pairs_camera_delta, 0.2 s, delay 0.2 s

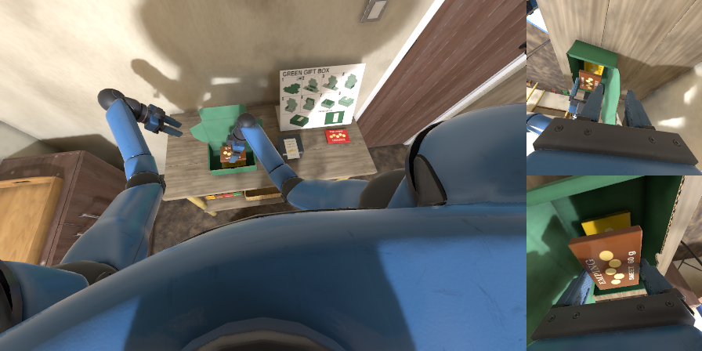R -153 -114 858, -40 40 82, 12 91 -39, 84. L -366 -198 752, 55 19 81, -27 -88 39, 40. Base. Head -16 67. Camera 1635, 0 -39 -92

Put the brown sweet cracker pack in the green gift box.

R: position x=-7 y=+21 z=+48 rotation rx=+0.2 ry=-0.6 rz=-0.9 grip=+10 | L: position x=+1 y=+0 z=+0 | base forward=+0 left=+0 turn_left=+0.0
